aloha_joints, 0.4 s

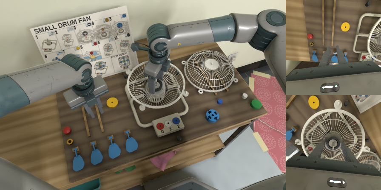R joints 96 13 -94 91 -84 87 35, 599 23 120, 0 0 -100, 68 -73 0, 69. L joints -44 140 34 116 115 -58 64, 539 289 150, 0 0 -100, 21 -98 0, 24. Torso joints 635. Base. Camera 149 220 849, 49 -15 -86, -33 -94 -2
[-0.769, 2.449, 0.596, 2.016, 2.006, -1.015, 1.115, 0.19, 1.682, 0.218, -1.643, 1.587, -1.467, 1.520, 0.611, 0.54, 0.635, 0.000, 0.000, 0.000]

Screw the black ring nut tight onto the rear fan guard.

[-0.768, 2.449, 0.595, 2.018, 2.003, -1.013, 1.118, 0.19, 1.663, 0.219, -1.616, 1.587, -1.486, 1.544, -0.383, 0.54, 0.635, 0.000, 0.000, 0.000]
